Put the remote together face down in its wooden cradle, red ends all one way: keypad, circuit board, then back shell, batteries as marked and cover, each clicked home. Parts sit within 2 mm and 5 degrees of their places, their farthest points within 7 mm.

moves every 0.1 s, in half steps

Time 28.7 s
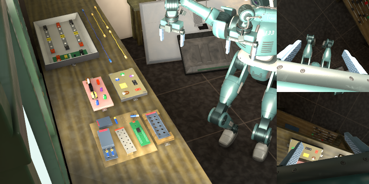C540 R528756645500600500583500444110e536723717 L602741587500600501417499556110e675701584

hold
B503500500
B509501500
B519502500
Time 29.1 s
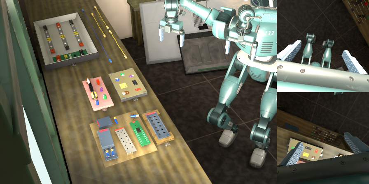C540 R527756644500600500583500444110e535723716 L601741585500600500417499556110e675701583

B529503500
B539504499
B547504499
B554505499
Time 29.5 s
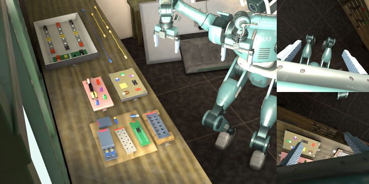C540 R518756629500600500583500444110e528723703 L593741570499600500417499556110e667701570

B560505499
B565506499
B569506499
B571507499
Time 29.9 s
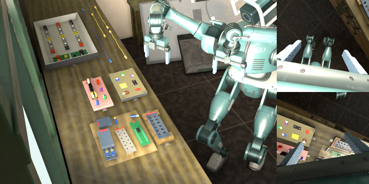C540 R505756605500600500583500443110e515723680 L579741546500600501418499557110e654701547

B572507499
B571507499
B569506499
B565506500
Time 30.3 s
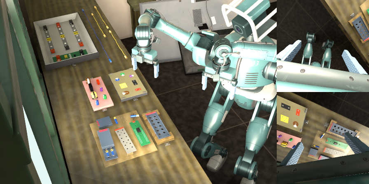C540 R490756579500600500582500443110e500723655 L564741520500600501418499557110e639701521

B560506500
B554505499
B548504499
B540504499
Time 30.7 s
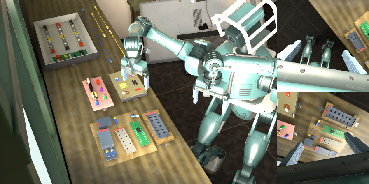C540 R479756560500600500582500443110e489723634 L553741501500600501418499557110e627701500

B531503500
B521502500
B511501500
hold
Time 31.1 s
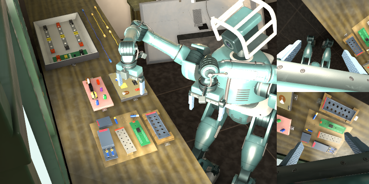C540 R475756554500600500582500443110e484723626 L549741494500600501418499557110e622701492

hold
hold
hold
hold
hold
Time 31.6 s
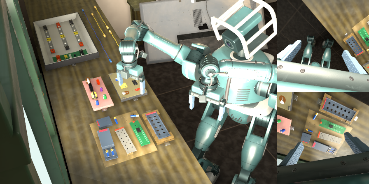C540 R475756554500600500582500443110e484723626 L549741495500600501418499557110e622701492

R498500493500512500460e497502492
R496500483500526500460
R495500466500550500460
R492500451500574500460e500480457
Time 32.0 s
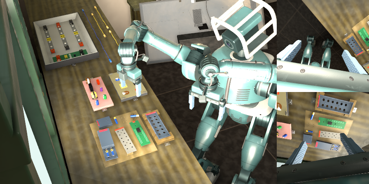C540 R475756549500600500565500424085e484722623 L549741495500600501418499557110e622701492

R491508437500598500500e495484441
R489522427500612500500e498484435
R488548421500618500500e496492434
R488572421500620500500e492506433
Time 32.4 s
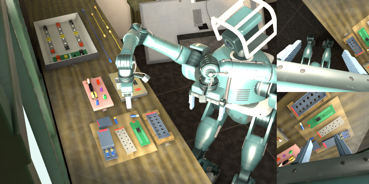C540 R473761536500600501503500400058e483719610 L549741495500600501418499557110e622701492

R487594423500622500500e484528433
R486604425499618502500e479544435
R488612431499608502500e482546438
R490610441497590500500e492536445
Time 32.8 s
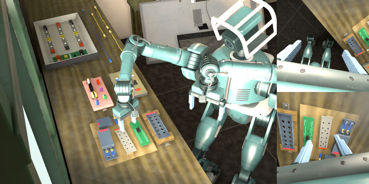C540 R470785519501600501422501437058e480726595 L549741495500600501418499557110e622700492

R494604458497566500500e490540460
R495592475499542502500e488544474
R496568489499520502500e489536488
R500542497
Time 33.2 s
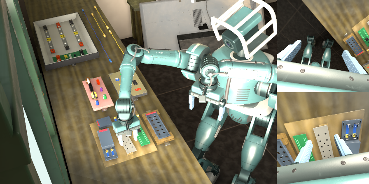C540 R469802514500600500408500460058e478734588 L549741495500600501418499557110e622701492

R501518498
R500506500
hold
hold
R502512501
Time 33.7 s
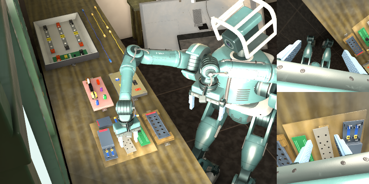C540 R469803514500600499408500460058e478735588 L549741495500600501418499557110e622701492

R504526501
R505534504
R503534503
R502528501
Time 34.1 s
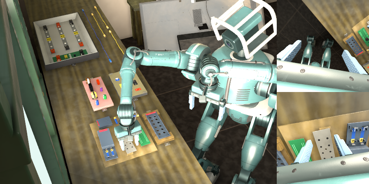C540 R470810514500600499408500460058e477737588 L549741495500600501418499557110e622701492

R500520500
R500510500
hold
R500502500
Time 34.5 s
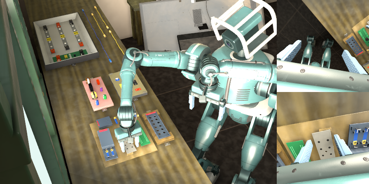C540 R470812514500600499408500460058e477739588 L549741495500600501418499557110e622701492

R500502500500500500482
hold
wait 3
R500500500500500500493
hold
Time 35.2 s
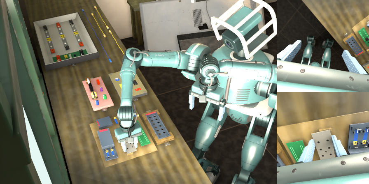C540 R470812514500600499408500460045e477739588 L549741495500600501418499557110e622701492

R500500500500500500504
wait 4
R500488500
R502476501
R509462505
R522454511
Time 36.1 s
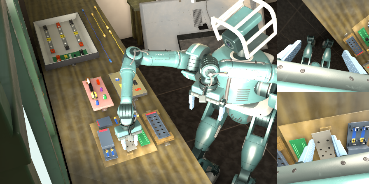C540 R471808515500600499408500460045e477737589 L549741495500600501418499557110e622701492

R544452525498502499500
R567458539497504497500e502472549
R580474548495506496500e501478554
R586490550495506496500
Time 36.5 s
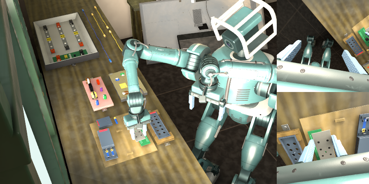C540 R483800522501600497407500462045e477732598 L549741495500600501418499557110e622701492

R585500549497504497500
R577504545496504499500
R558512534
R536518520498502499500
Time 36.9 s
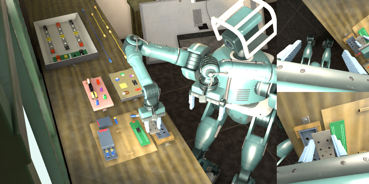C540 R498800531501600494406499465045e477732606 L549741495500600501418499557110e622701492

R516520509
R503516503500500497500
R500510500
hold
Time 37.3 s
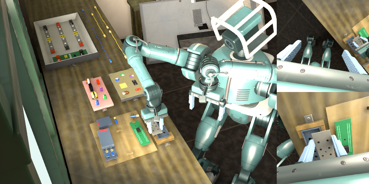C540 R500804532503600494406501465045e477734607 L549741495500600501418499557110e622701492

hold
hold
R512502505
R523504510
